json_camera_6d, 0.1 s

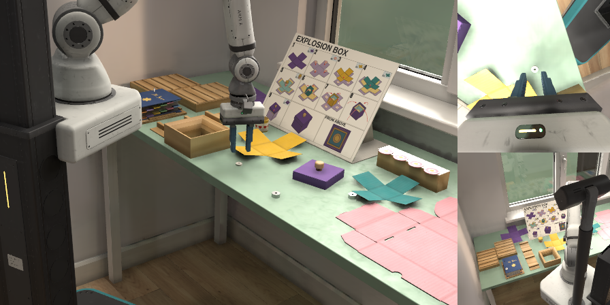R 32 -15 1762, -3 91 40, -98 5 -20, 30. Base. Camera 713, 3 -92 -40
{"arm": {"position": [0.032, -0.015, 1.762], "rotation": [0.203, 0.403, -0.893, -0.979, 0.053, -0.198], "gripper": 0.030}, "base": [0.000, 0.000, 0.000]}

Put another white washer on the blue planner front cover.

{"arm": {"position": [0.032, -0.001, 1.768], "rotation": [0.202, 0.399, -0.894, -0.979, 0.058, -0.195], "gripper": 0.030}, "base": [0.000, 0.000, 0.000]}
